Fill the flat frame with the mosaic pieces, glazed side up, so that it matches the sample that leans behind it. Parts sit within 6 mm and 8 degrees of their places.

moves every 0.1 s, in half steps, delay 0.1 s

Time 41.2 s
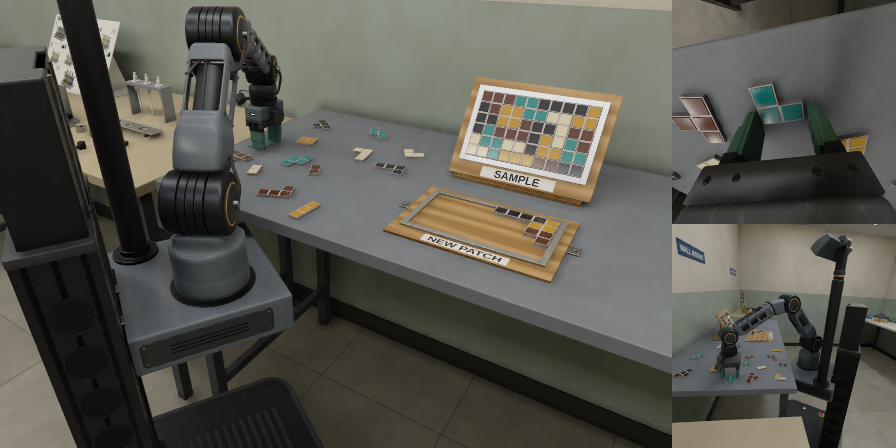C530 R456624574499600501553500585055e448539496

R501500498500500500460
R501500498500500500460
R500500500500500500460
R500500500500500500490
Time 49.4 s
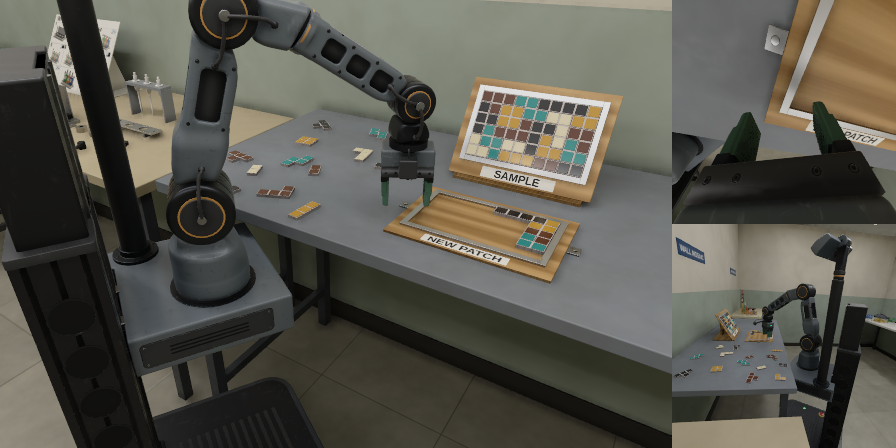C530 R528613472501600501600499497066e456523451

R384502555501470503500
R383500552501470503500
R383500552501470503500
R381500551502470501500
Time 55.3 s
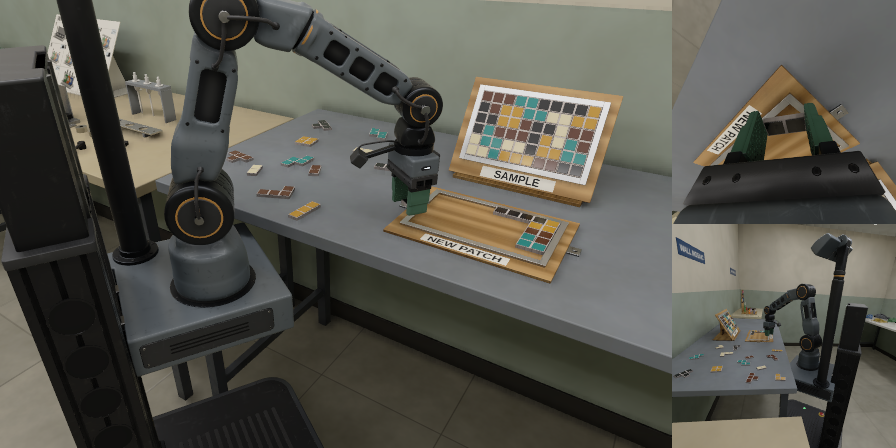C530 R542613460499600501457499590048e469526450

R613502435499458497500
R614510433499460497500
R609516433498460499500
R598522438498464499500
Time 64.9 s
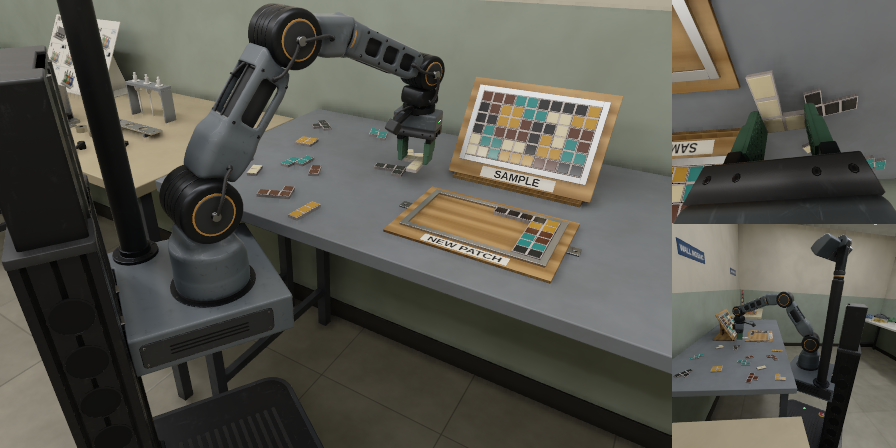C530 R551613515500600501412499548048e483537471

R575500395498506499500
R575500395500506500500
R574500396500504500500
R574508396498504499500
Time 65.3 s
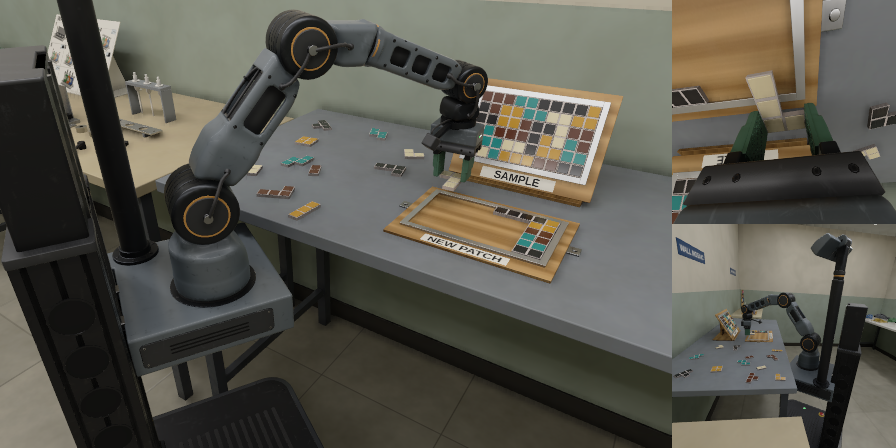C530 R565613494499600501414499551048e489539465

R574514396498506499500
R566520403498506499500
R556524419499504497500
R540520444
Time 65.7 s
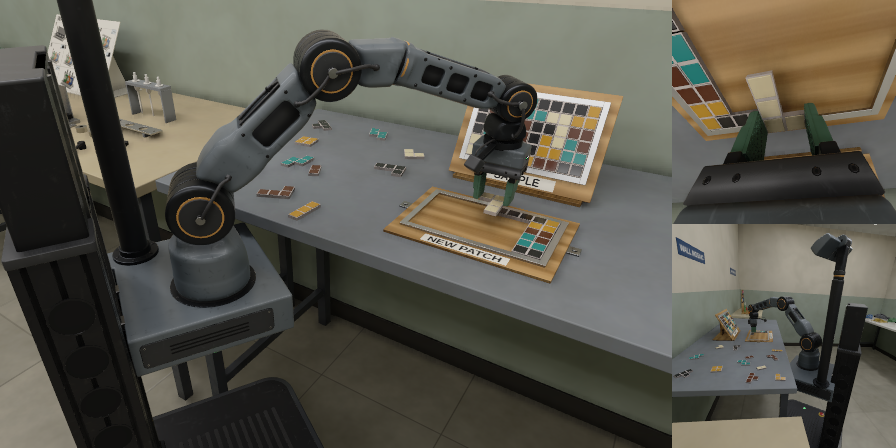C530 R580615471499600500416499554048e499546457

R526514468500502500500
R511508488
hold
hold
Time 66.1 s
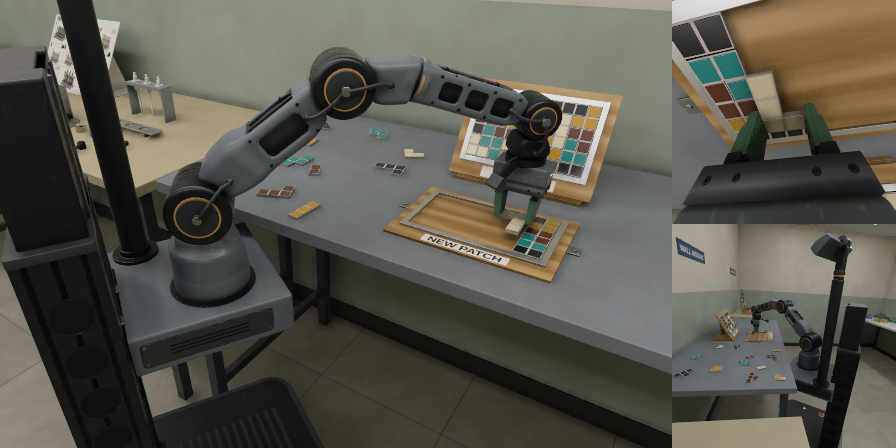C530 R586619463499600500417499556048e504551454

hold
R500500500
hold
R502502501
hold
R502502501500498500500
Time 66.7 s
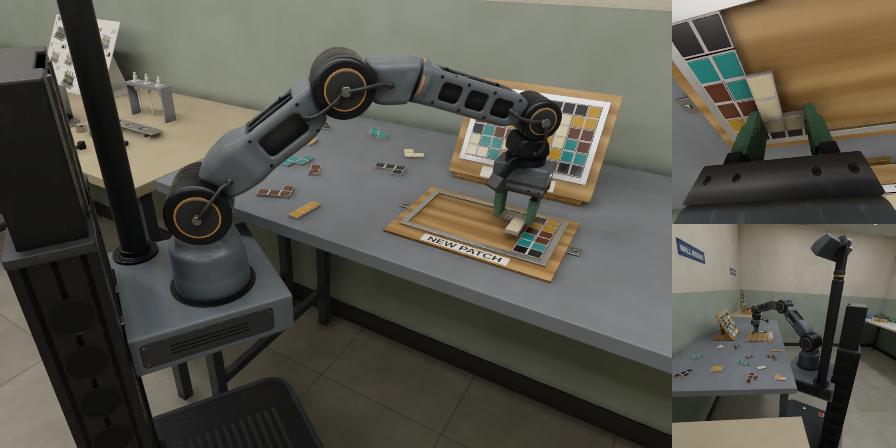C530 R587619463500600500417500556048e504551454

R502504501
R502508501
R500510500
hold
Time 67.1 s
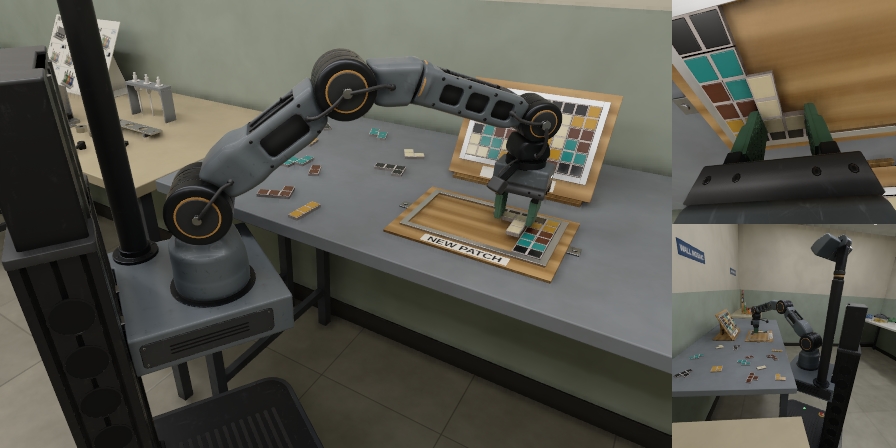C530 R587621463500600500416500555048e504552454

R500504500
hold
R500500500
hold
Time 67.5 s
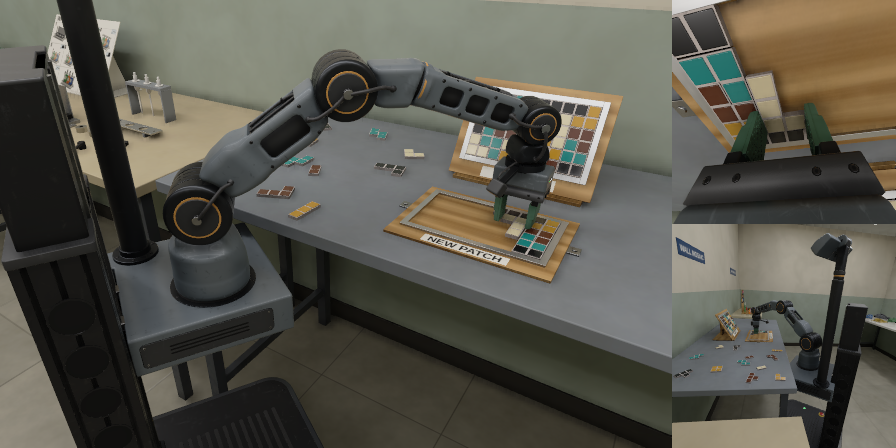C530 R587621463500600500416500555048e505552454

hold
R502500501
R504500502500500500514
R504500502500500500506
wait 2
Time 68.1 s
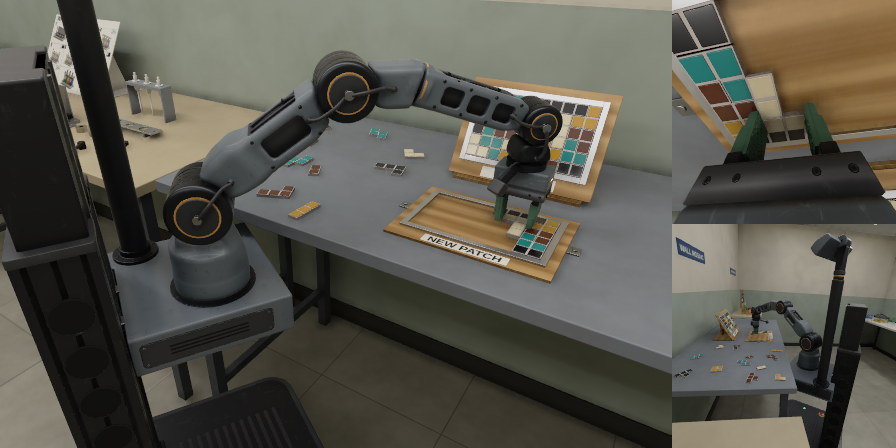C530 R587621463500600500416500555048e505553454

hold
hold
R500486500
R497472501500500500512
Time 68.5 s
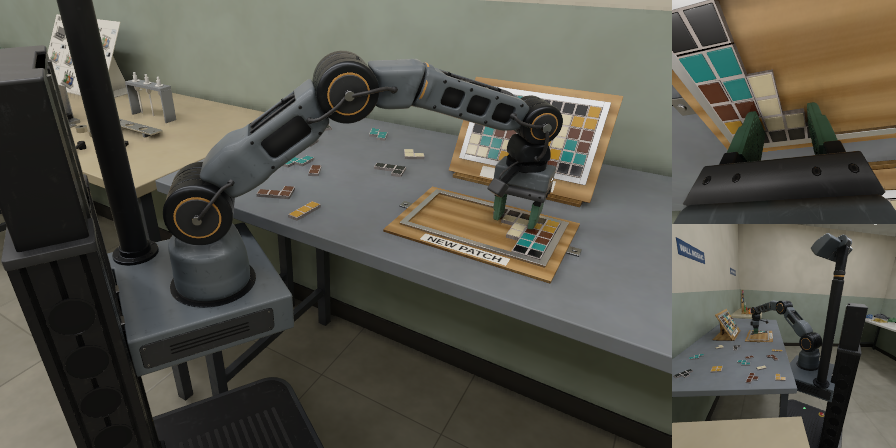C530 R587620463500600500416500555054e505552454

R486464511
R469466525
R440474546
R418488563500502500500
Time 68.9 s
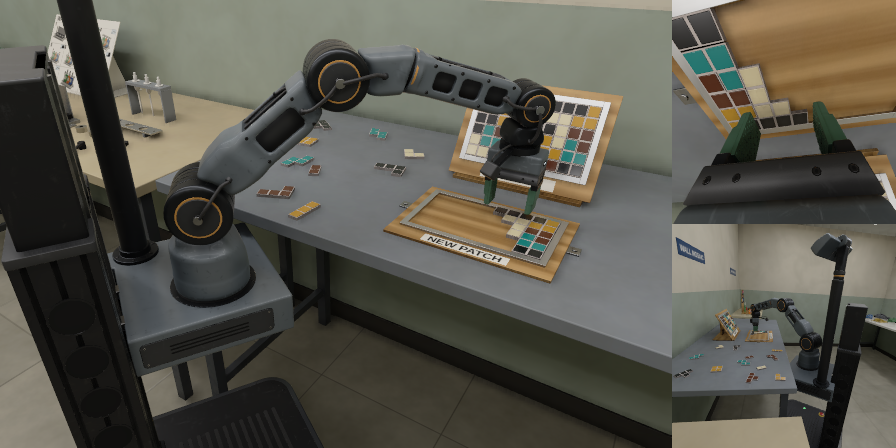C530 R580613469500600500416500555066e498545456

R406496573
R405498575
R403500574
R406500573
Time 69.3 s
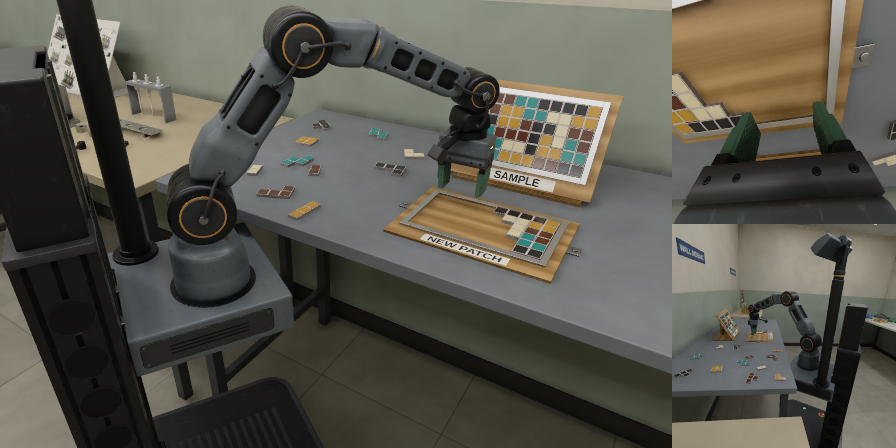C530 R559613485500600500417500556066e483534461

R406500573501502503500
R405500575
R404500576
R405500575500502500500
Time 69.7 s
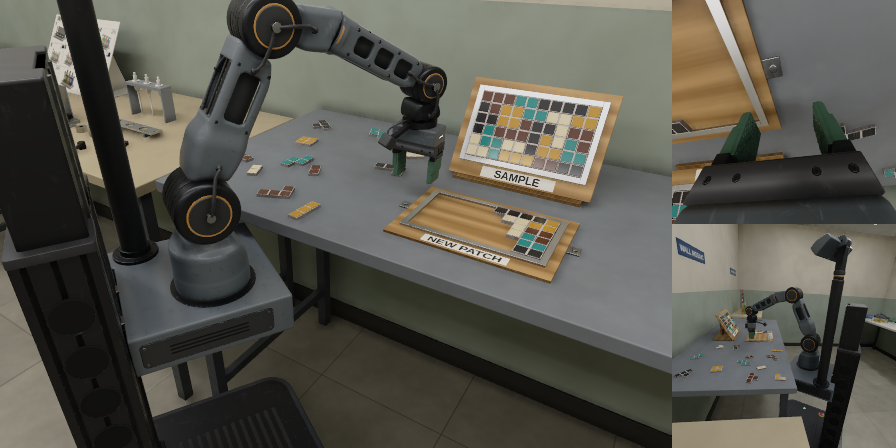C530 R541613500500600500417500556066e474530463

R406500573
R408500574
R405500575
R404500576501502503500
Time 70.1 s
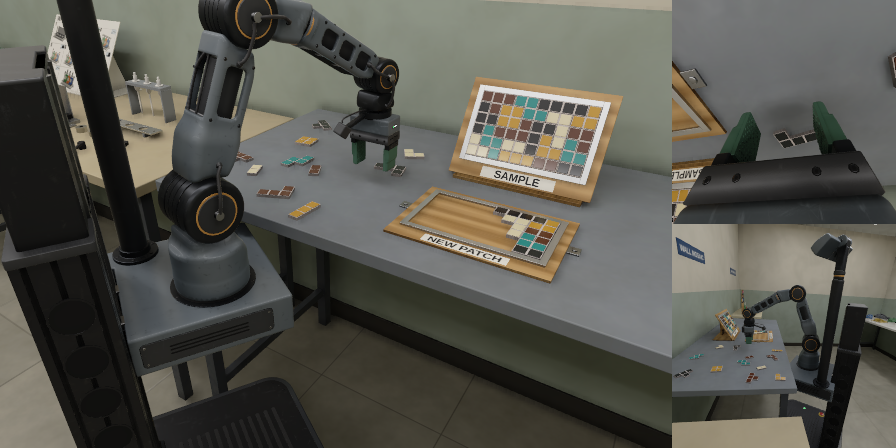C530 R518613518500600500418501557066e462526465

R405500575
R406500577
R407498576
R407500576502502501500
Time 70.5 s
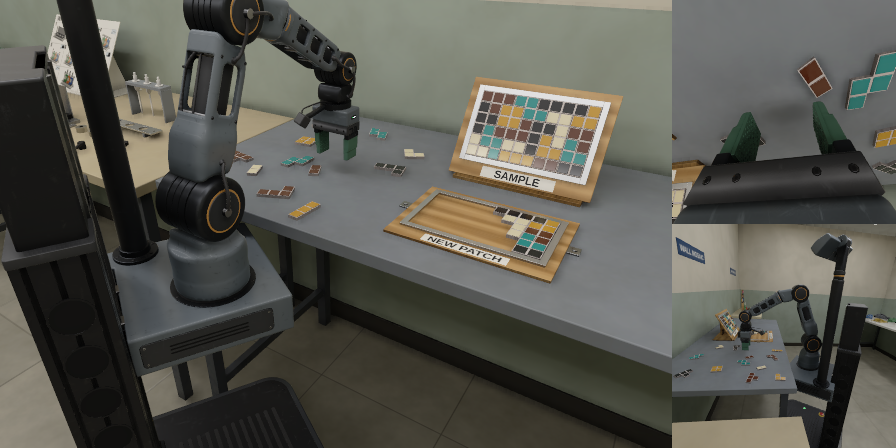C530 R497613535500600499418500558066e456526469

R416510567
R427518559
R448518543
R470514527
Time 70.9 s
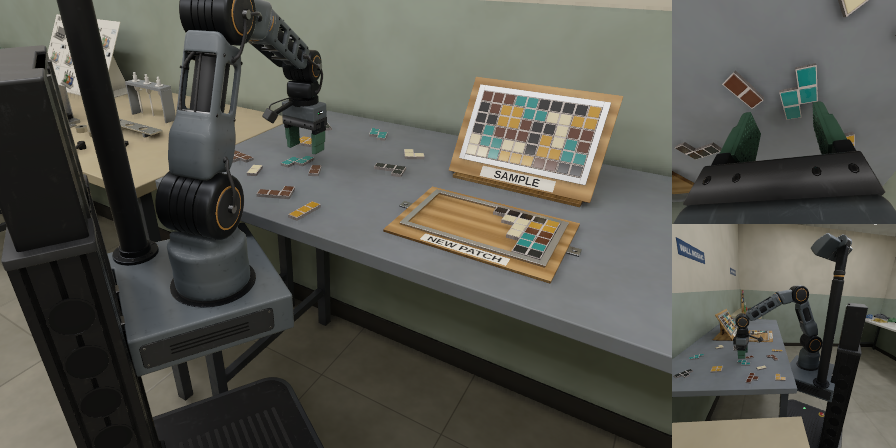C530 R481616547500600500419500558066e454528476

R489506512
hold
R500500500
hold
R500502500
R499512502500498500500
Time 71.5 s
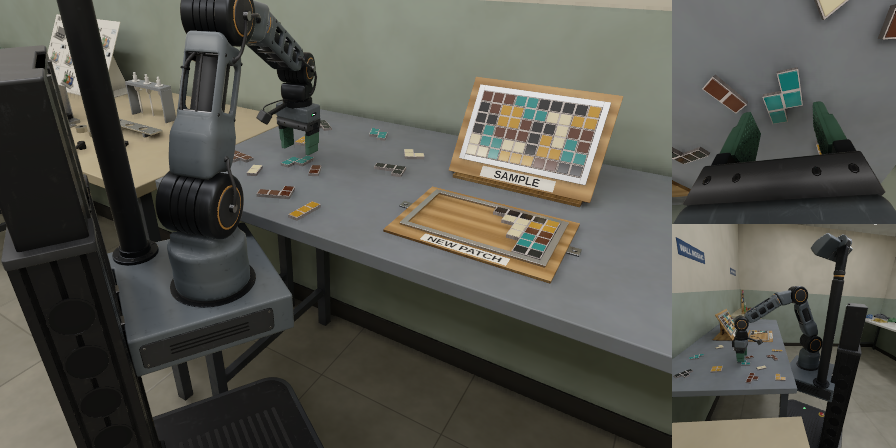C530 R480617549500600500419500558066e453528477

R499524502500496500500
R501528503
R500524500500498500489
R500518500
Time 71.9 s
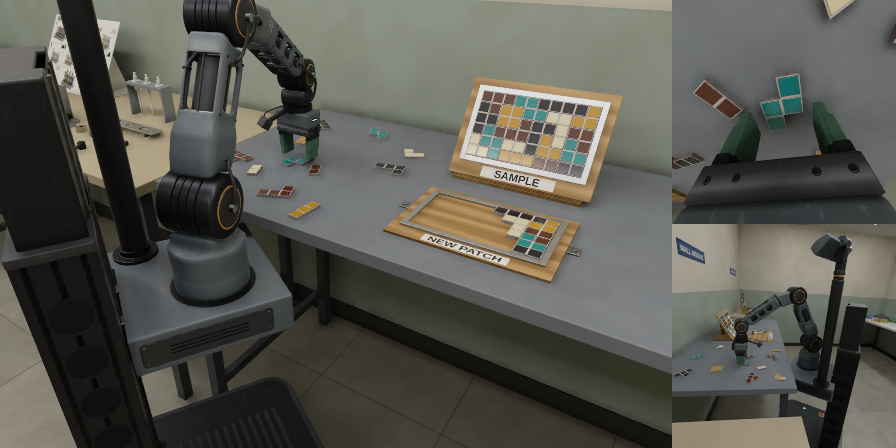C530 R479621549500600500418500557066e454530479

R500510500
R500504500
hold
R500500500500500500460
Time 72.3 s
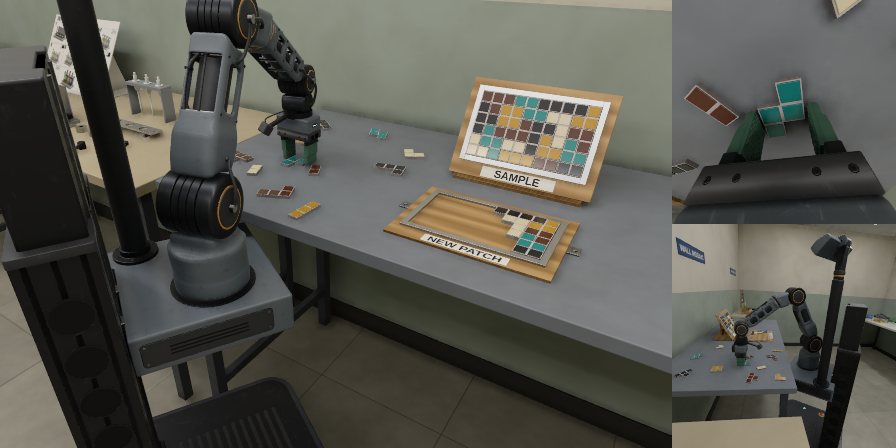C530 R479624549500600500417500556055e454530480

R500500500500500500460
R500500500500500500460
R500500500500500500490
R500500500500500500490
R500500500500500500490
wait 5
R500486500
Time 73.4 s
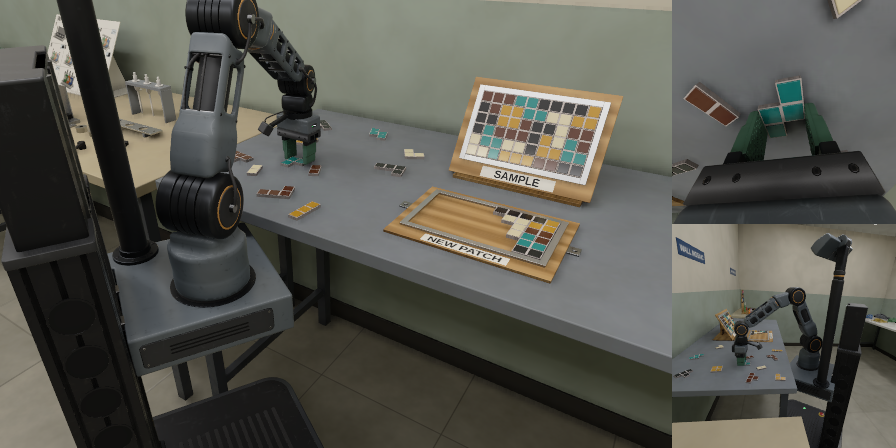C530 R479624549500600500417500556048e454530480

R504472497
R515464488500494500500
R533464475500484500500
R562466454500470500500
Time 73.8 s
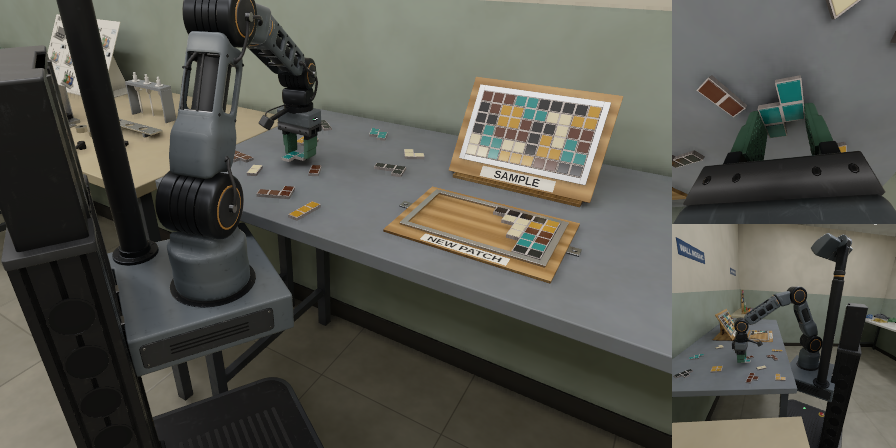C530 R482618547500600500415500553048e454528476

R591472432500458500500
R603486423500452500500
R604496421499450497500
R604500421499450497500
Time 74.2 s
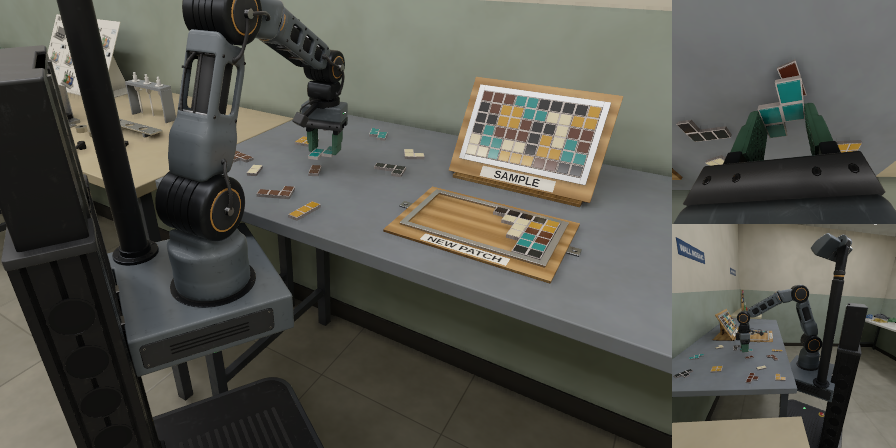C530 R498613535499600501404499529048e457526470

R603500423498450499500
R606500422498450499500
R606500422499450497500
R604500421499450497500
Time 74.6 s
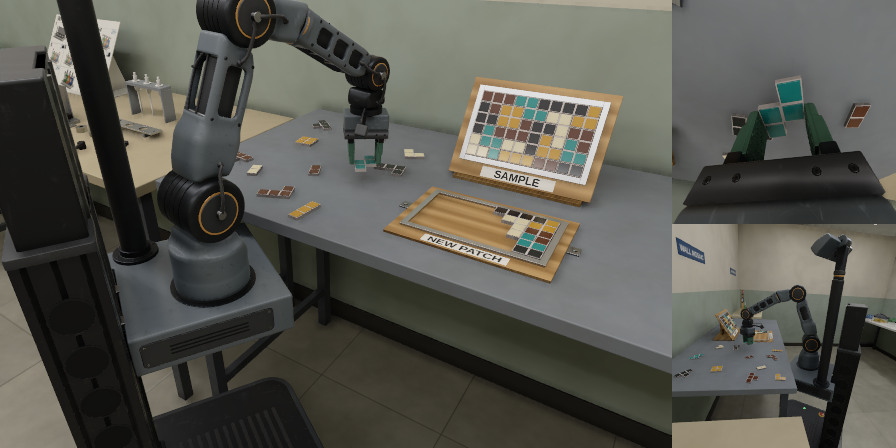C530 R524613515499600500401499486048e466527465

R604502421499450497500
R606502422499450497500
R606502422499450497500
R605506424498452499500
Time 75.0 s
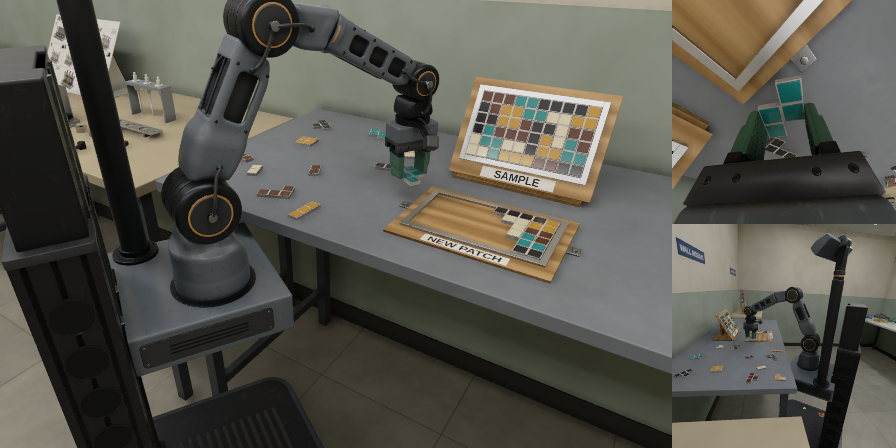C530 R547613497500600500413500450048e477531463

R602514425498452499500
R594522432501456498500
R583524439501462498500
R558520458499474497500
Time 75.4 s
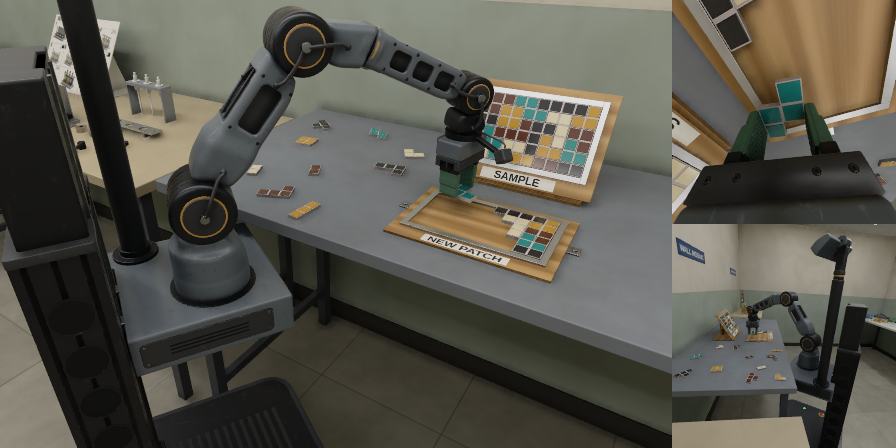C530 R565615483499600500433500426048e488537461

R535516475499482497500
R516510490
R506504497
hold
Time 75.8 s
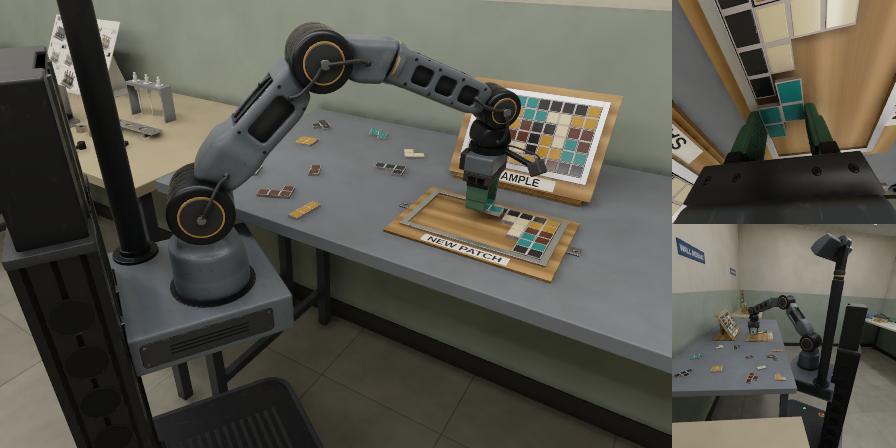C530 R574619477500600500444500417048e495542459

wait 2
R499502502
hold
R501504503500498500500
R502508501
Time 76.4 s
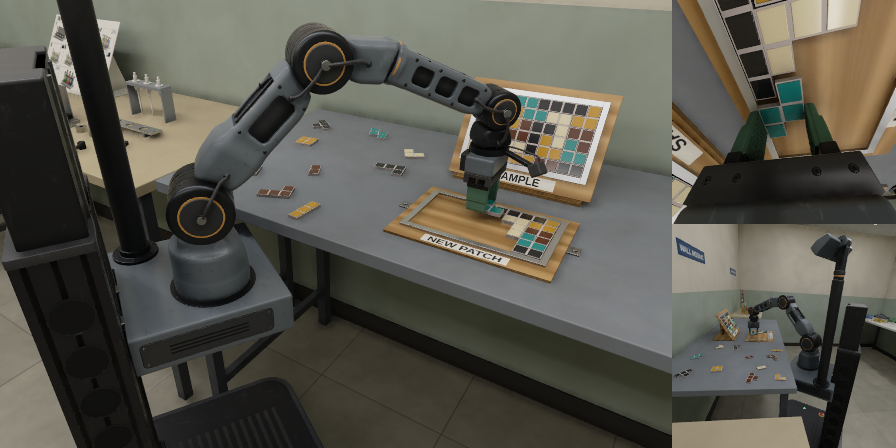C530 R574619477501600500444500417048e495543459

R500510500
R498508499
R500506500
R500504500
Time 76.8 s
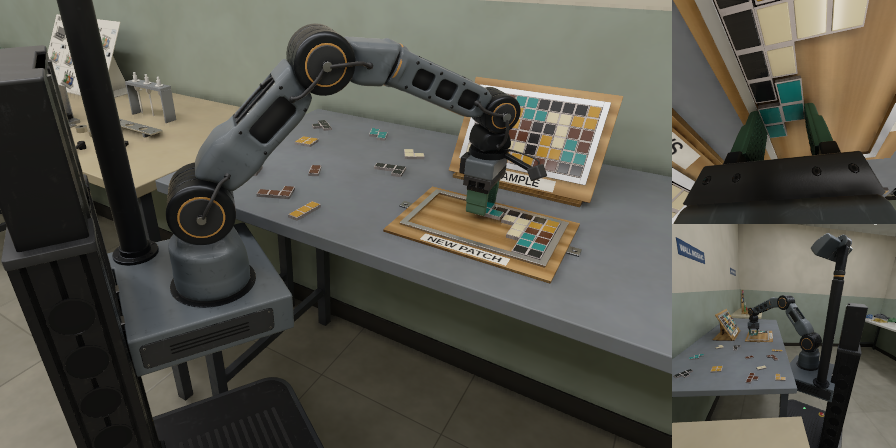C530 R574621477501600500445501417048e495543459

R500502500
hold
hold
R504500500
R506500501500502500514
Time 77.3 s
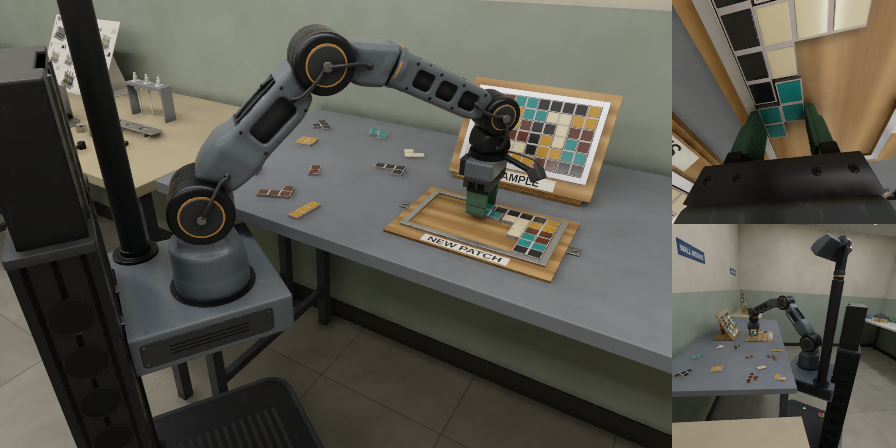C530 R574622477501600500445501417048e496543459

R504500500500502500506
hold
hold
hold
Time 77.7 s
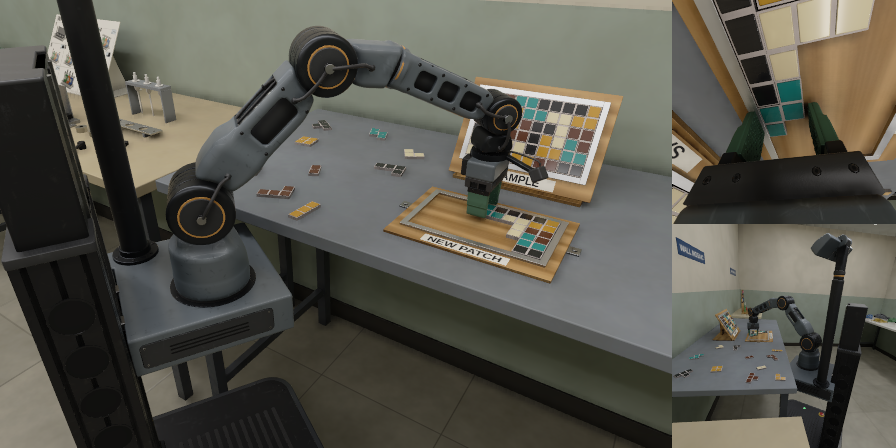C530 R575622477501600500444501417062e496544460

hold
hold
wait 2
R500486500
R497472501500502500512
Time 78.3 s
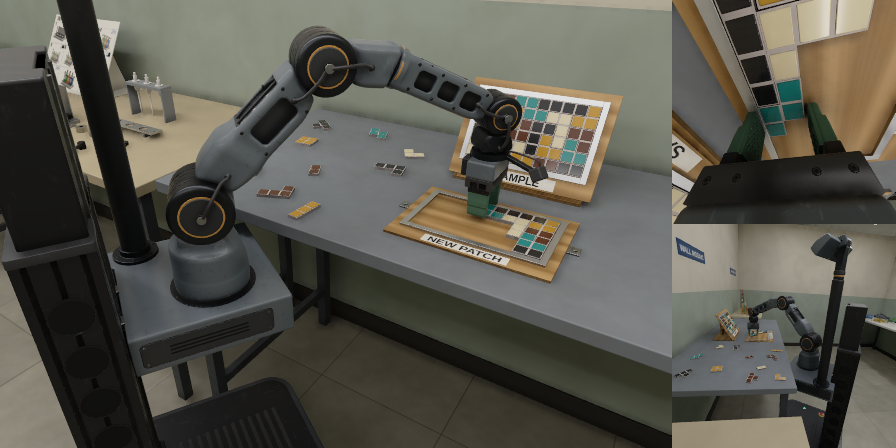C530 R575621477501600500444500417054e496543459

R484464510500510500500
R465466520499524502500
R433474537499546502500
R405486552500566500500
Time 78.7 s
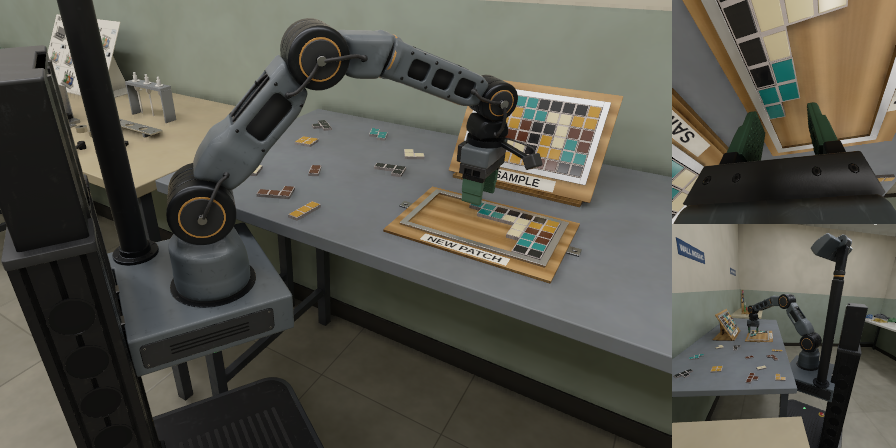C530 R570614480500600500433500425058e489538460

R390494560500574500500
R387498561502576501500
R389500562501578503500
R389500562501578503500
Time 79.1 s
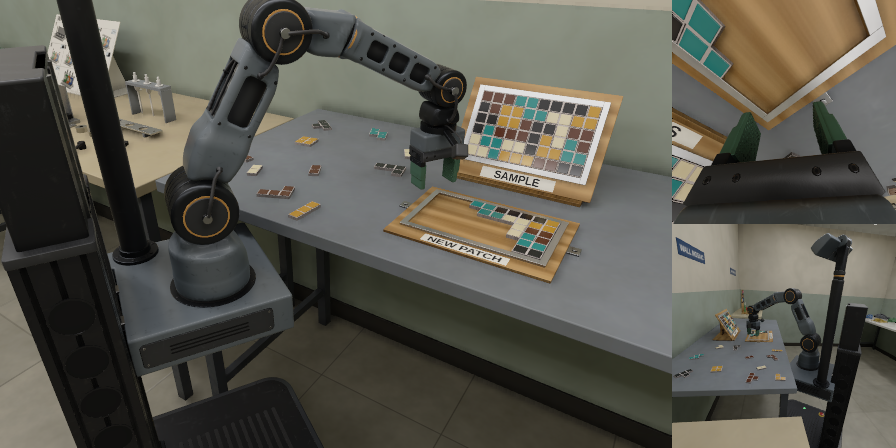C530 R549613492501600500406501465066e476530461

R392500561501576503500
R389500562501576503500
R389500562501576503500
R389500562501576503500
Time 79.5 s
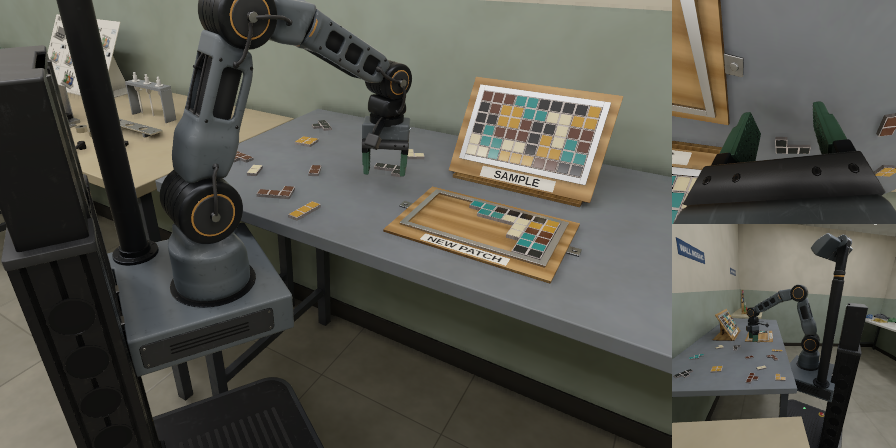C530 R522613507500600500405500530066e460525461

R390500560499578502500
R392502561499576502500
R391502563502576501500
R391500563502576501500
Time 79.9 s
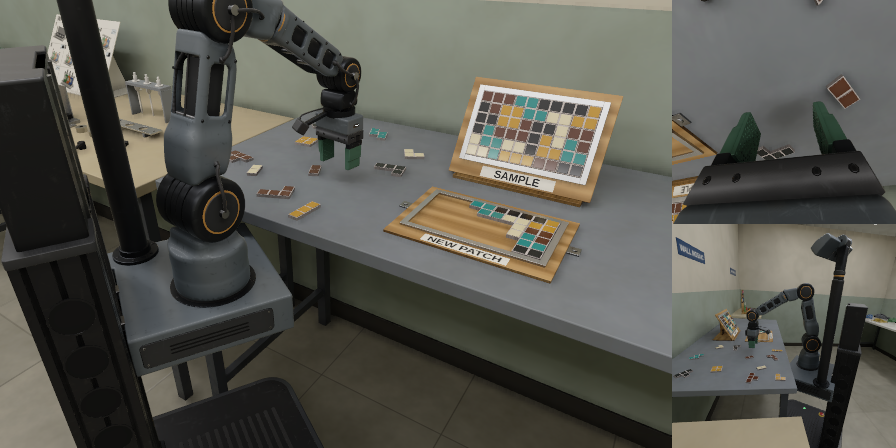C530 R498613521500600499437501578066e452523460

R389498562501578503500
R389500562501576503500
R391500563501576503500
R391500563501576503500
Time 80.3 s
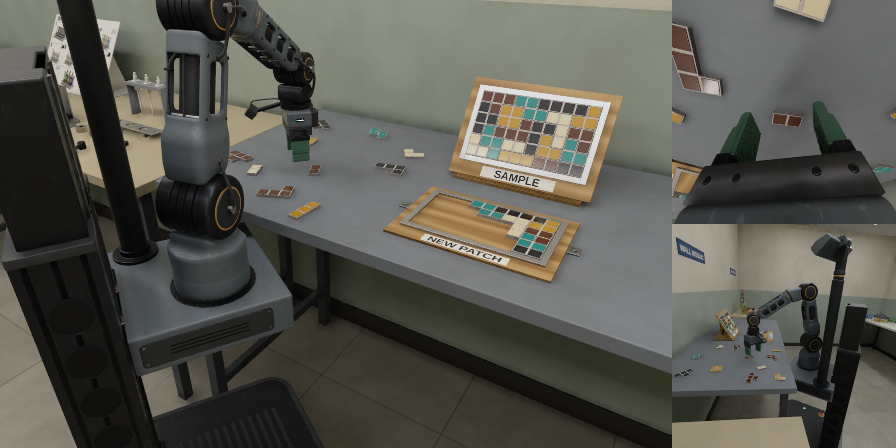C530 R474613534500600500490500600066e448524464

R389500562501576503500
R392502561502574501500
R400510558502570501500
R415516551501560503500
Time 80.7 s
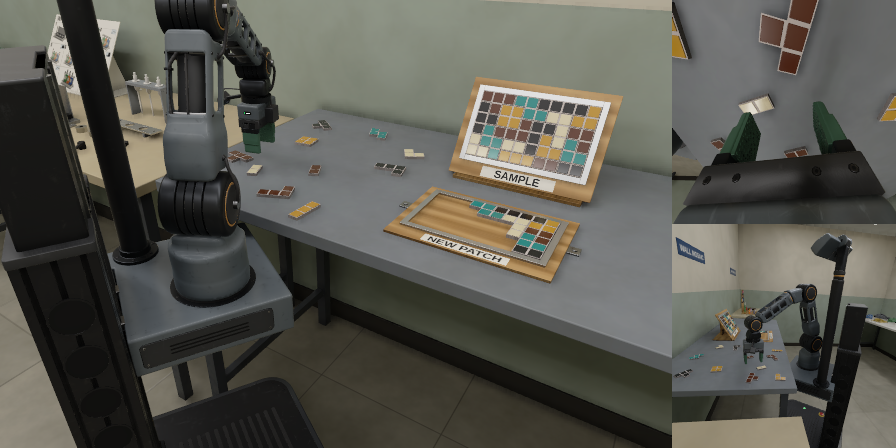C530 R450613547500600500546500589066e444526472

R439518536501542503500
R464514522501524503500
R484508510502512501500
hold
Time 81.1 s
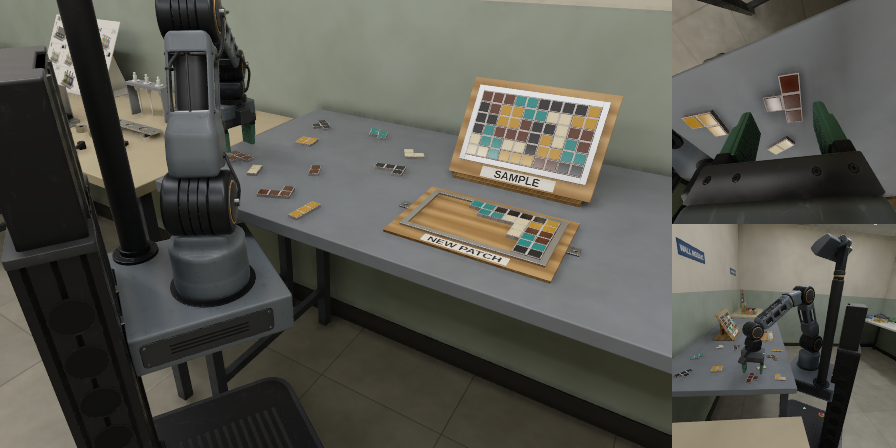C530 R439616554499600501569500573066e441528478

R500500500500500500500
hold
R499502502
R500512500
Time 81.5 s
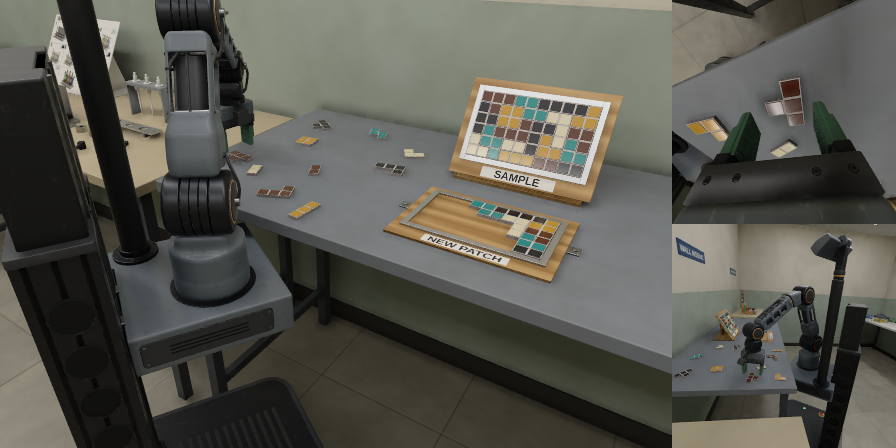C530 R439617554500600501569500572066e441528478

R502524501
R502528501
R500524500500498500489
R500516500
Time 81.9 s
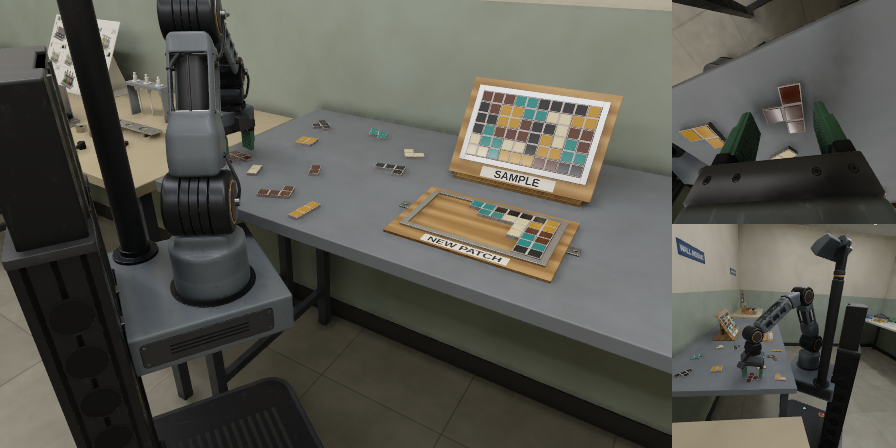C530 R439622555500600501569500573066e441529481

R500510500
hold
hold
R500498500500500500460
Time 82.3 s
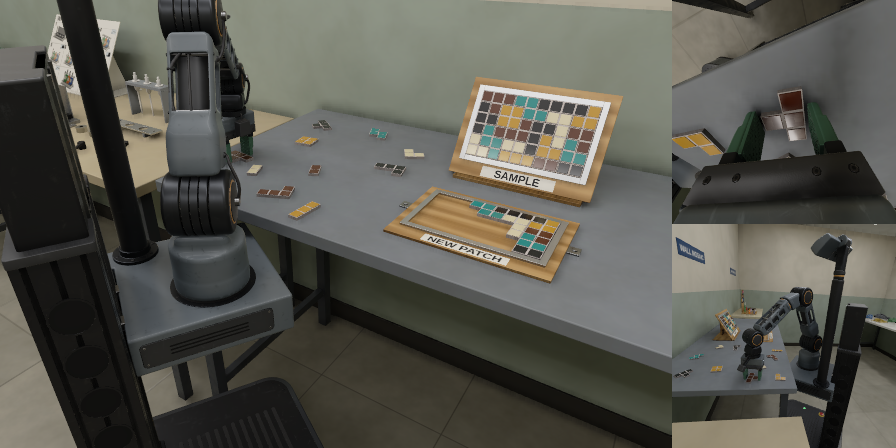C530 R439624554500600501568500573055e441529481

R500500500500500500460
R500500500500500500460
R500500500500500500490
R500500500500500500490
R500500500500500500490
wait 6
R500486500
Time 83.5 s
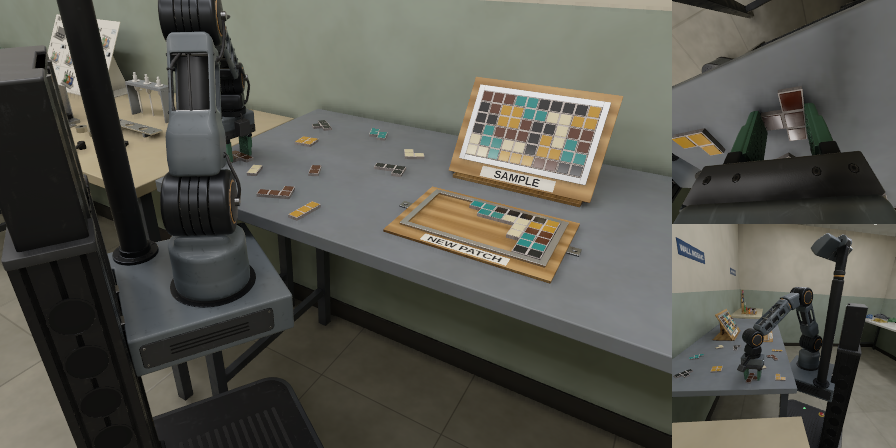C530 R439623554500600501568500573048e441529481

R504472497
R516464490
R534464482
R566466464500498500500
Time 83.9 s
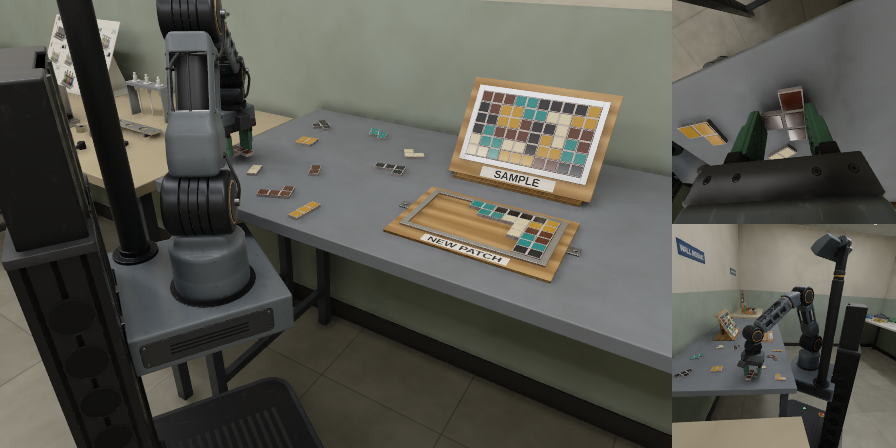C530 R441617553499600501568500573048e443527476

R595474448500496500500
R608484439500496500500
R608496439498496499500
R607500441499496497500
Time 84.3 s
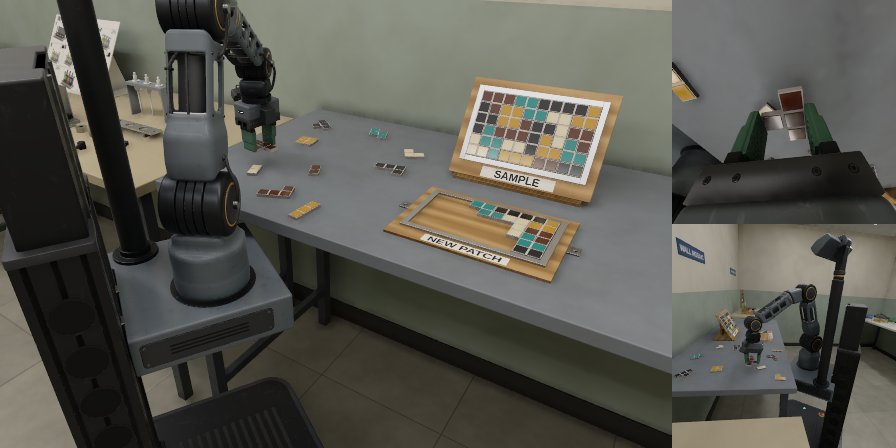C530 R459613543499600501567500574048e446524468

R609500442499496497500
R609500442499494497500
R607502441
R610500440500496500500
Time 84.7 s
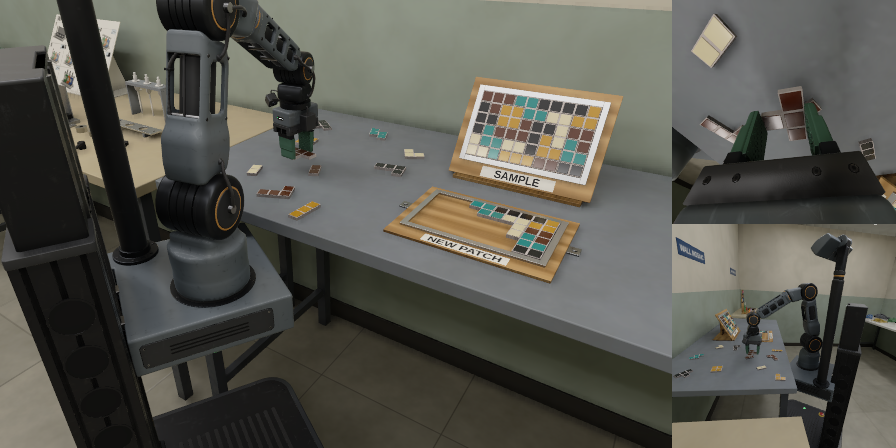C530 R485613529499600501564500577048e451523461

R609500442500496500500
R607500441499496497500
R610500440499496497500
R609500442499496497500
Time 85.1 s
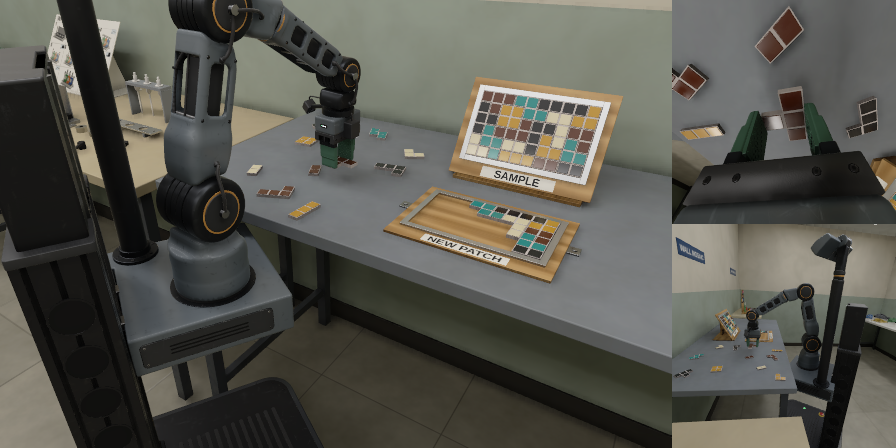C530 R506613517499600501562500579048e455524460

R609502442498496499500
R607500441498496499500
R609502442499494497500
R609508442
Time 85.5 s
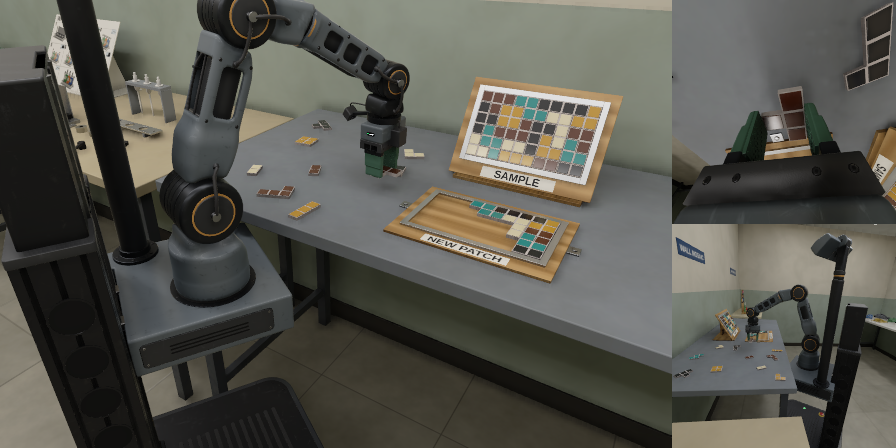C530 R532613502499600501559500581048e468527462

R606514443498496499500
R600520446500496500500
R587524455501496498500
R560522468
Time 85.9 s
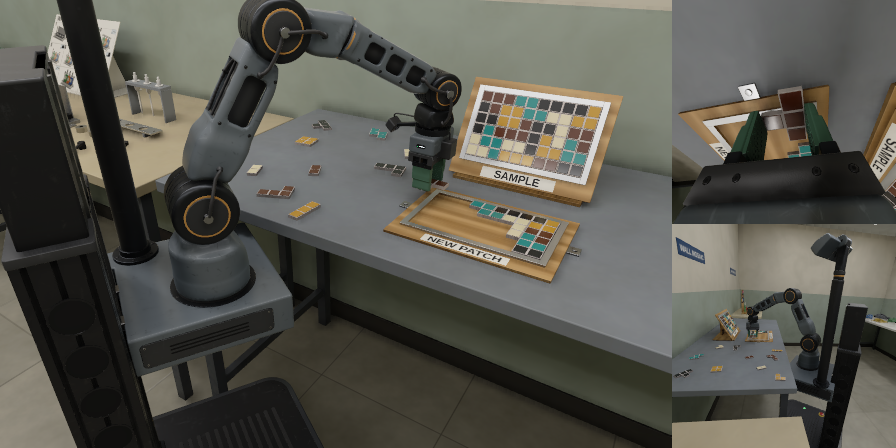C530 R554616490499600501556500583048e483534462

R537516481
R518508491
hold
hold
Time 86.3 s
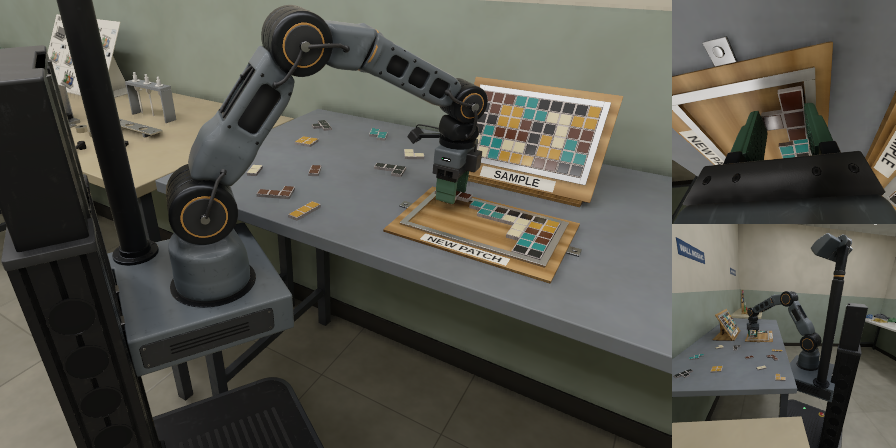C530 R561619486500600501556499583048e486536461

hold
R501502503500498500500
hold
R499504502
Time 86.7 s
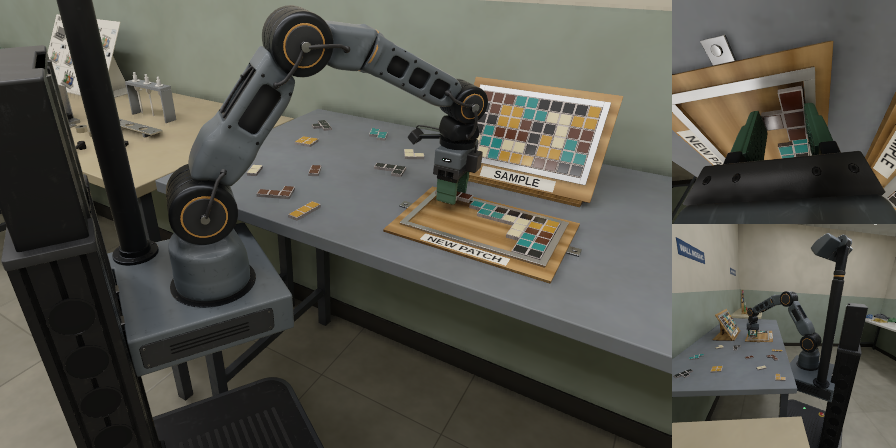C530 R561619486500600501555499584048e486536461

R500506500
R500508500
R500508500
R500508500
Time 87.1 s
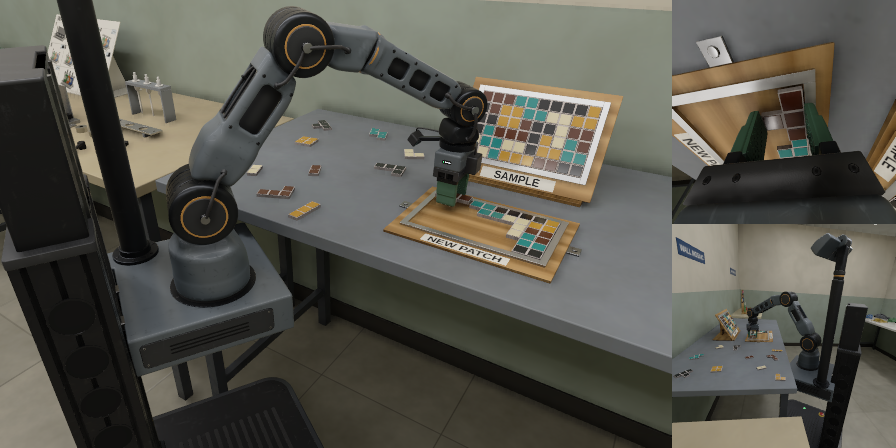C530 R561621486500600501555499584048e487537462

R500506500
R500504500
hold
hold
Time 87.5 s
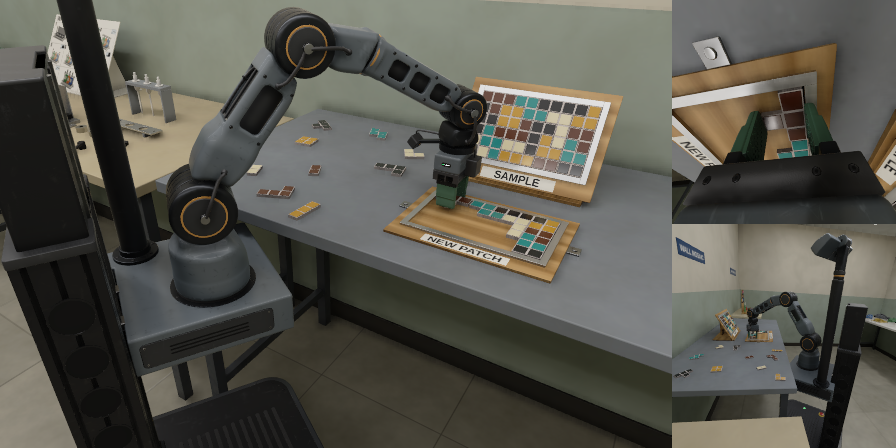C530 R561622486500600501555499583048e487537462

hold
hold
R502500501500498500514
R502500501500498500506
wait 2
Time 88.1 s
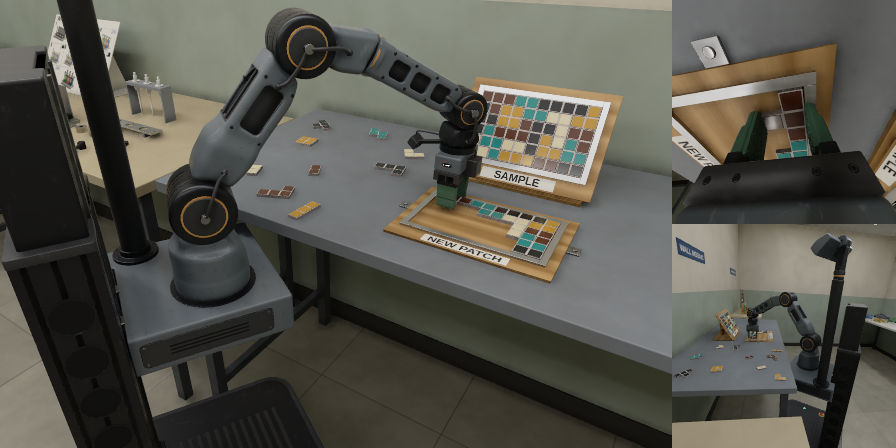C530 R561622486500600501554499584052e487537462

hold
hold
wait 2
R500486500
R498472504500502500512
